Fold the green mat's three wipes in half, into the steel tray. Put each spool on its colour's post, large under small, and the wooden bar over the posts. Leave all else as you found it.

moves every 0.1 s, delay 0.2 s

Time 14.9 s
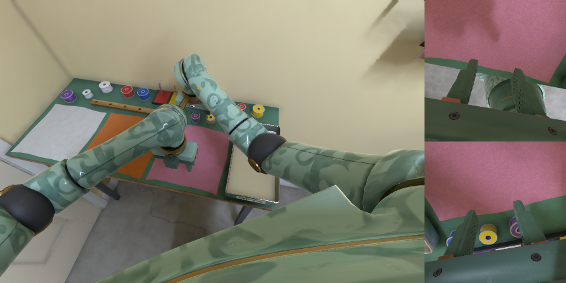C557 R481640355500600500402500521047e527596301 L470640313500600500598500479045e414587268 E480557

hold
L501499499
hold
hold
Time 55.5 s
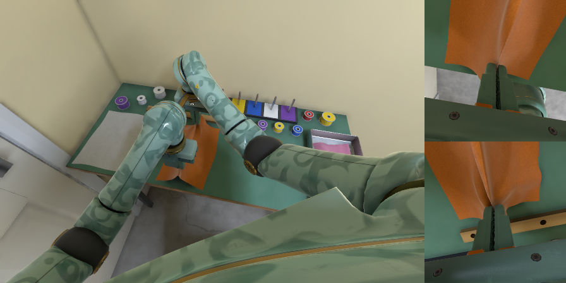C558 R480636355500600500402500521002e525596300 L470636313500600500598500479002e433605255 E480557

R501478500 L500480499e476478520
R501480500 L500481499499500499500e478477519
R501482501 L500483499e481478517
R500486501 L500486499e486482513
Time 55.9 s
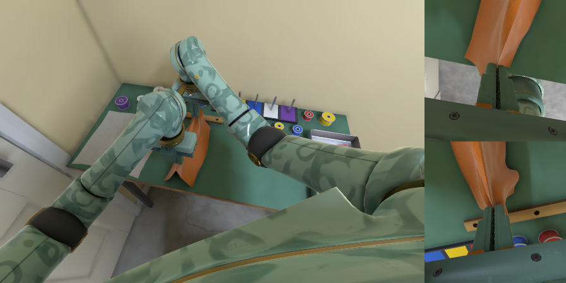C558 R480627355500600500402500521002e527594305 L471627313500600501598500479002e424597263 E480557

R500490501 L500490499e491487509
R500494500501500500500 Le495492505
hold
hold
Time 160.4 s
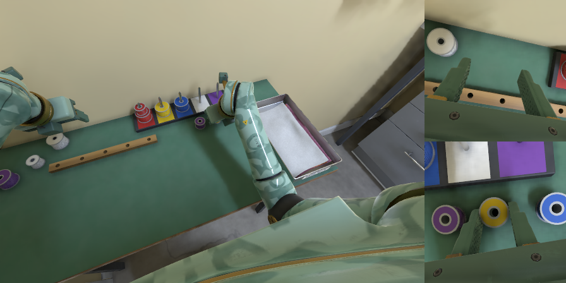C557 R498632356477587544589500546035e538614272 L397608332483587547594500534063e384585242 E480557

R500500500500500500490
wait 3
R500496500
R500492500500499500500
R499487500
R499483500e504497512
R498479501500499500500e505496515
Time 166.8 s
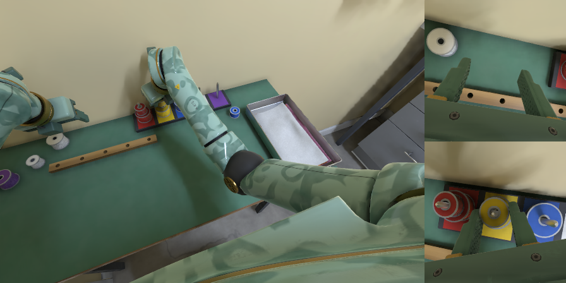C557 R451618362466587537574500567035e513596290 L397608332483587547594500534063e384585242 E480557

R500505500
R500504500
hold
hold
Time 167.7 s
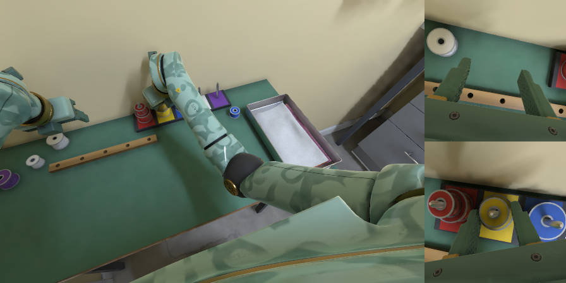C558 R451621362466587537574500567045e512596289 L397608332483587547594500534063e384585242 E480557

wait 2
R501498499
R502495498
R504492496
R505487494
R507483493
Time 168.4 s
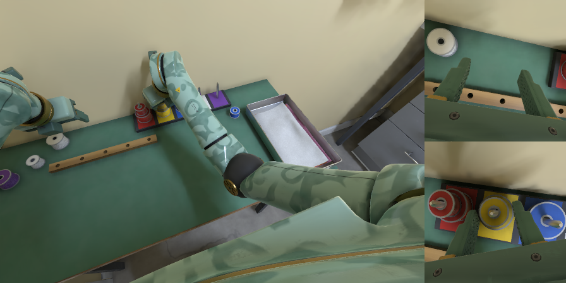C558 R451620362466587537574500567045e513597288 L397608332483587547594500534063e384585242 E480557

R508480492e508502505
R511479491
R516481491500501500500
R521487493500502500500
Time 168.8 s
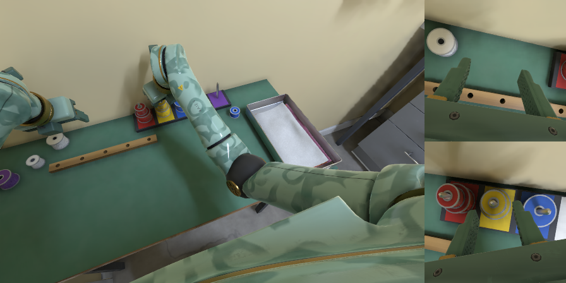C557 R454614359466586537574500567045e515598289 L397608332483587547594500534063e384585242 E480557

R526494496500503500500
R530499498499504500500
R533501499499505500500e522510502
R533502499500505499500e524510502
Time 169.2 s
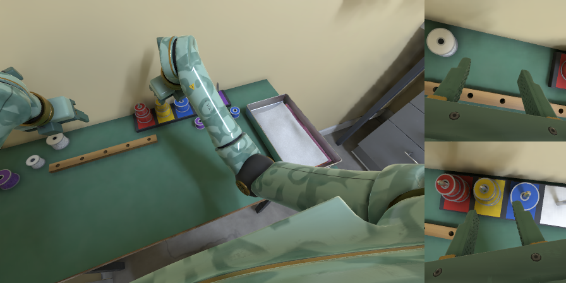C557 R464608356467586539577500564045e522602290 L397608332483587547594500534063e384585242 E480557

R533502499500505499500e523509500
R533502499500505500500e522508498
R533502499500505500500
R533503499499505500497
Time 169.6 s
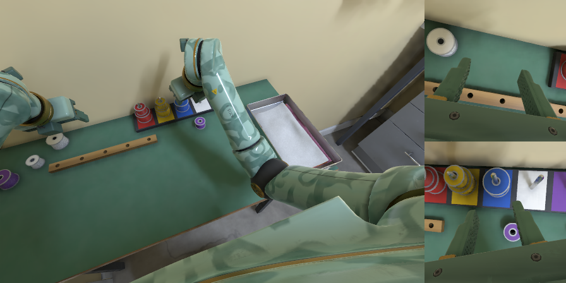C558 R478609356470586541581500559045e532606289 L397608332483587547594500534063e384585242 E480557

R533503499499504500500
R533504500500505499500e522506496
R532506499500506499500e520506494
R530508500500506500500e517507491
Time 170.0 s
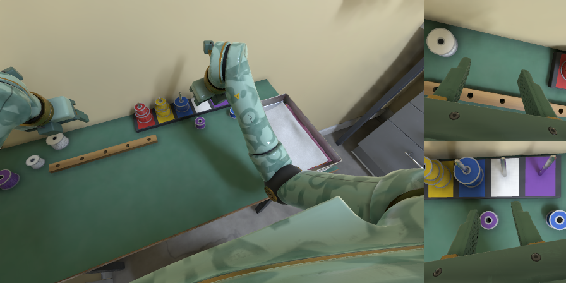C558 R492610356473586542585501553042e540609287 L397608332483587547594500534063e384585242 E480557

R529512500500506500500
R528514501500507500500
R527515501500507499500
R524513500500506499500
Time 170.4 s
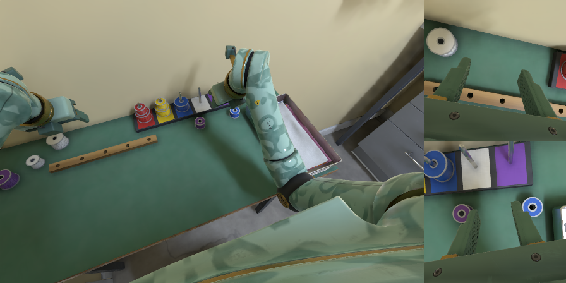C558 R504614356477586545589500545042e546612282 L397608332483587547594500534063e384585242 E480557

R520511500500506500500e507505489
R516510500500505500500
R512507500500503500500
R508504500500502500500
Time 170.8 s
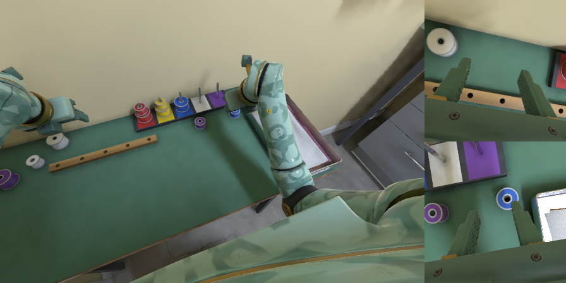C557 R514620356481587546593500537042e548614277 L397608332483587547594500534063e384585242 E480557

R504502500
hold
hold
hold
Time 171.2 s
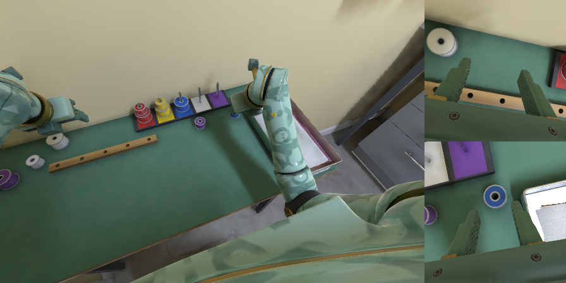C557 R516621356482587547594500535042e549614276 L397608332483587547594500534063e384585242 E480557

R500502501
R499505503
R498508504500501500500
R497510506
R497512506
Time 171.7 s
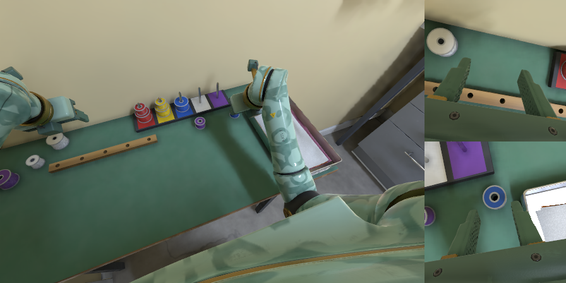C558 R516623357482587547594500535042e547615275 L397608332483587547594500534063e384585242 E480557

R497512506
R497511506e496500498
R498511506e497499499
R499509505e497500499
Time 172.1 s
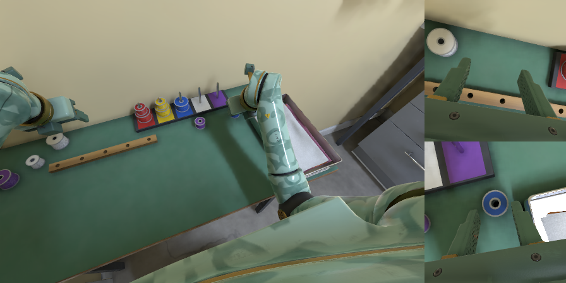C558 R515628360483587547594500534042e544615274 L397608332483587547594500534063e384585242 E480557

R499507503e497500499
R499503502
hold
hold
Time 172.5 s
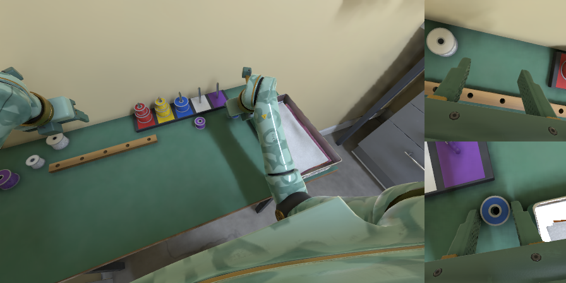C558 R514632362483587547594500534042e543614274 L397608332483587547594500534063e384585242 E480557

R500500499500500500460
R500500499500500500460
R500500499500500500490
R500500500500500500490
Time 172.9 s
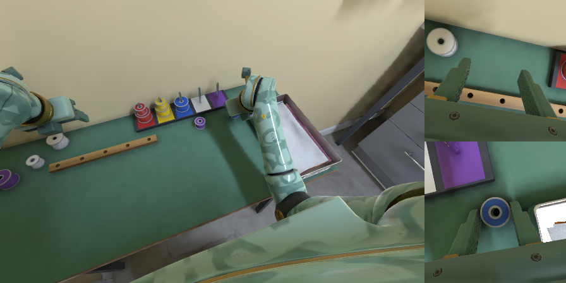C558 R514632362483587547594500534034e543614274 L397608332483587547594500534063e384585242 E480557

R500500500500500500490
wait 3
R500496500
R500492500
R499487500
R499483500500499499500
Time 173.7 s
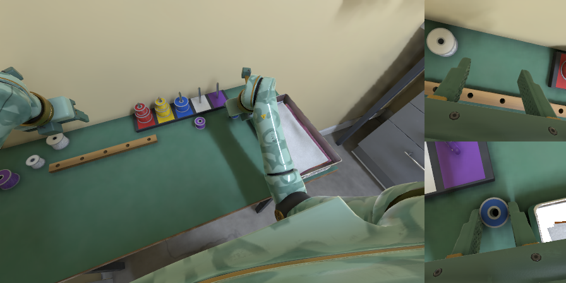C557 R514632362483587547594500534034e543614274 L397608332483587547594500534063e384585242 E480557

R499478501
R498475501500499500500e508495517
R493475501500498500500e507494518
R490476502500497500500e503493519
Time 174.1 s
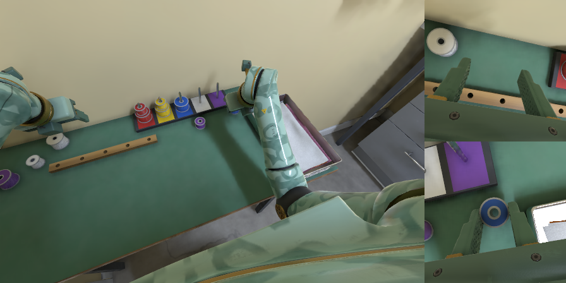C558 R513624363483587547594499535034e545613280 L397608332483587547594500534063e384585242 E480557

R485479503500497500500e498492518
R480482503500496500500e495491517
R477483503500495500500
R476483503500495501500
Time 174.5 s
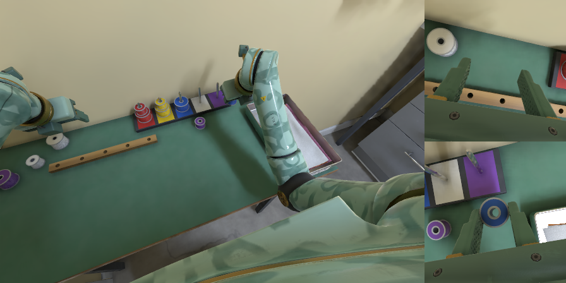C558 R508614363481587546592499539034e544609287 L397608332483587547594500534063e384585242 E480557

R476483503500496501500
R476484503500496500500
R476486503500495500500e489489514
R474487503500495501500e488489512
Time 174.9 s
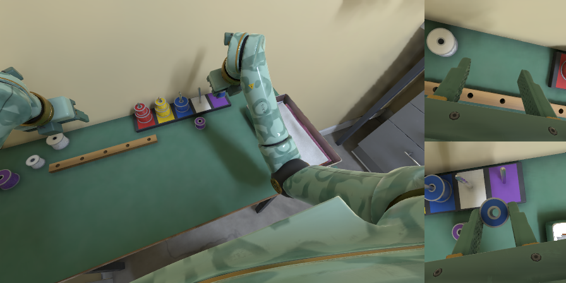C558 R498608365478587545590499545034e539605294 L397608332483587547594500534063e384585242 E480557

R473491503500495501500
R473494502500495500500
R472496502501494500500
R471497503501494500500
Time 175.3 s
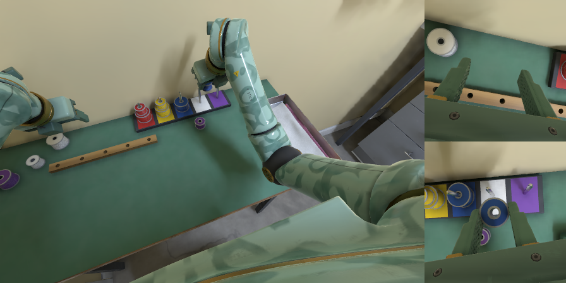C558 R487604366475587543586500551034e533601297 L397608332483587547594500534063e384585242 E480557

R472498503500495500500e482491502
R474498502500495500500e484491503
R478499502500496501500e487493501
R481499502500497501500
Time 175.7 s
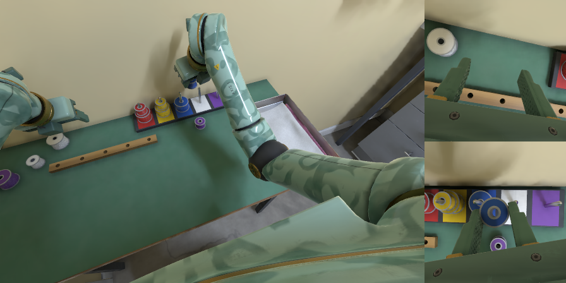C558 R475603368472587541582499557034e525597299 L397608332483587547594500534063e384585242 E480557

R486499501500497500500
R490498500501498500500
hold
hold
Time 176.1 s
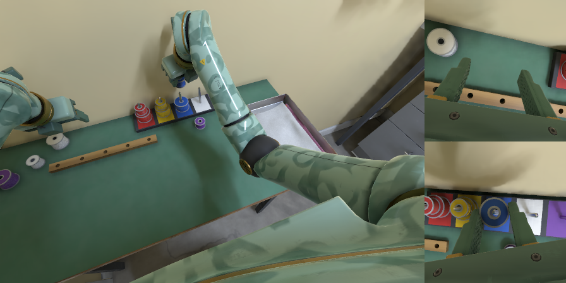C558 R468603368470587539579499561034e521594299 L397608332483587547594500534063e384585242 E480557

hold
R500502500
R500504500
R500506499
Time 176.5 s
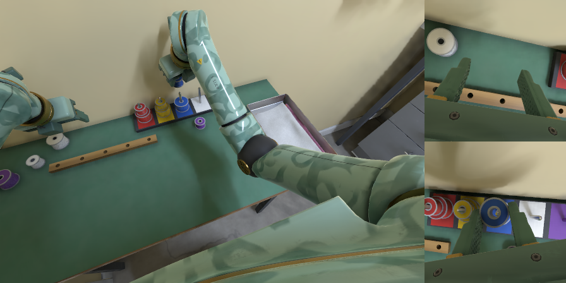C558 R467602368470587540579499562034e520594298 L397608332483587547594500534063e384585242 E480557

R500507499499500501500
R500509499
R500509499
R500509499
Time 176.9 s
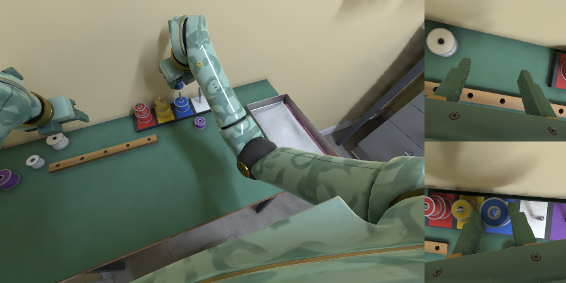C558 R467605368469587539579500562034e520595297 L397608332483587547594500534063e384585242 E480557

R500508500
R501507499
R501505499
hold
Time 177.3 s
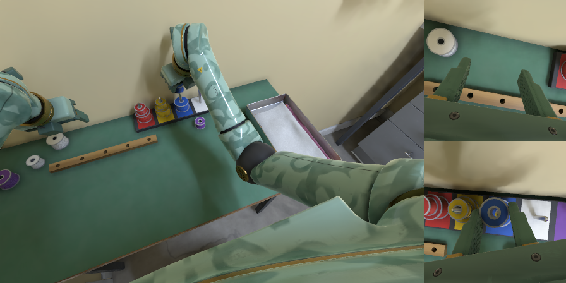C558 R467609368469587539579500562034e520597295 L397608332483587547594500534063e384585242 E480557

hold
hold
R500500500e503501502
R500502500
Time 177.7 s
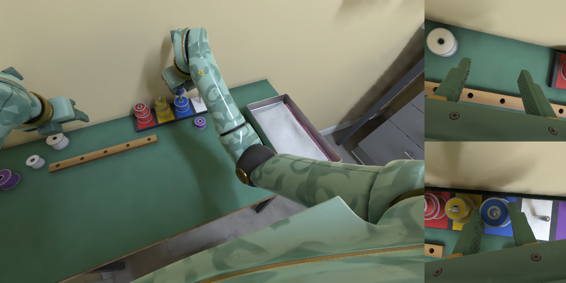C558 R467610368469587539579500562034e520597294 L397608332483587547594500534063e384585242 E480557

R500504500501499500500
R500505499
R500506500
R500507500
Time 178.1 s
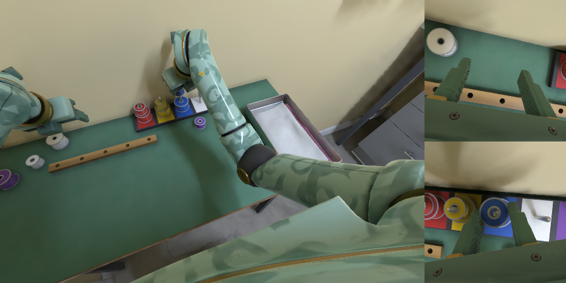C557 R467612368469586539578500562034e520598294 L397608332483587547594500534063e384585242 E480557

R500506500
R500506500
R500505500
R500505500
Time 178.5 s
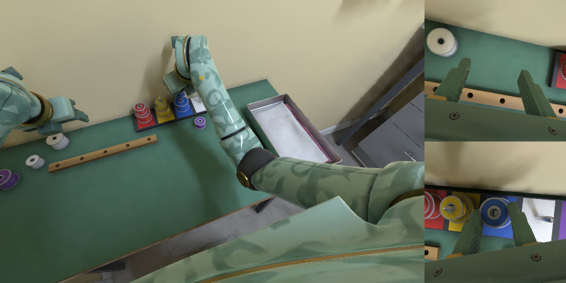C557 R467614368469586539578500562034e520599293 L397608332483587547594500534063e384585242 E480557

R500505500
R500506500
R500506500
R500506500
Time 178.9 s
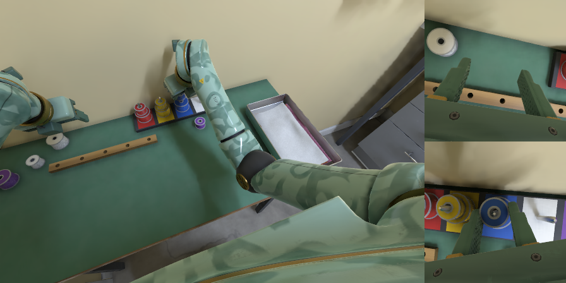C557 R467617368469586539578500562034e520599291 L397608332483587547594500534063e384585242 E480557

R500505500
R500505500
R500505500
R500505500
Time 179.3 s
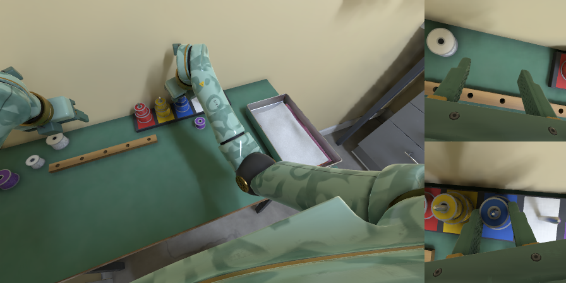C557 R467619368469586539578500562034e520600291 L397608332483587547594500534063e384585242 E480557

hold
hold
hold
R500499500500500500511
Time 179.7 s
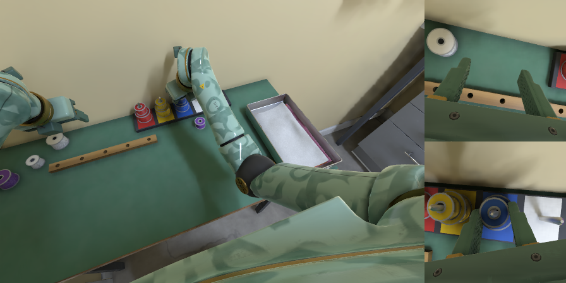C558 R467621368469587539578500562034e519600290 L397608332483587547594500534063e384585242 E480557

hold
hold
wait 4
R500500500
hold
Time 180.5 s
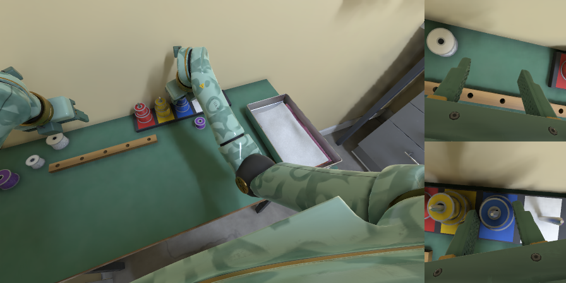C558 R467620368469586539578500562045e519600290 L397608332483587547594500534063e384585242 E480557

hold
R500498499
R501497498
R502494497e505501502
R503492496
R504490495
